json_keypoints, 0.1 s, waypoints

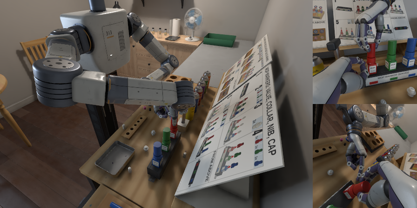R 521 -159 146, 0 0 -100, -36 93 0, 21, tips 14 28 124, 24 64 125, 6 64 125, -10 43 56, -22 42 51. L 444 -121 70, 33 -58 -75, -94 -11 -33, 0, tips 33 -78 95, 28 -110 121, 5 -40 64, -9 -38 59, -22 -37 55. Base. Camera 684 -635 601, -37 71 -60, 89 46 -1
{"right": {"points": [520.6, -159.4, 266.3, 528.4, -178.5, 146.3, 513.8, -140.4, 146.2], "thumb": [14.2, 28.2, 124.2], "index": [23.7, 63.9, 125.3], "middle": [6.4, 64.2, 124.5], "ring": [-10.0, 43.4, 55.6], "little": [-21.9, 41.6, 51.0]}, "left": {"points": [404.3, -51.6, 159.8, 434.7, -122.0, 66.9, 453.5, -119.9, 73.6], "thumb": [33.0, -78.0, 94.6], "index": [28.4, -110.5, 121.3], "middle": [5.3, -40.5, 64.3], "ring": [-9.5, -37.8, 58.7], "little": [-21.8, -37.2, 54.7]}, "base": [0.0, 0.0, 0.000]}

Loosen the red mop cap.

{"right": {"points": [520.9, -158.4, 265.5, 531.6, -166.4, 145.5, 510.7, -149.9, 145.5], "thumb": [16.2, 44.2, 119.2], "index": [22.4, 54.4, 122.3], "middle": [6.4, 58.2, 122.5], "ring": [-10.1, 43.7, 55.4], "little": [-21.3, 41.1, 51.5]}, "left": {"points": [403.0, -50.8, 159.7, 433.3, -121.3, 66.9, 452.0, -119.3, 73.6], "thumb": [33.1, -78.1, 94.6], "index": [28.5, -111.5, 120.5], "middle": [5.4, -40.5, 64.2], "ring": [-9.6, -37.5, 58.2], "little": [-21.9, -37.1, 54.5]}, "base": [0.0, 0.9, 0.000]}
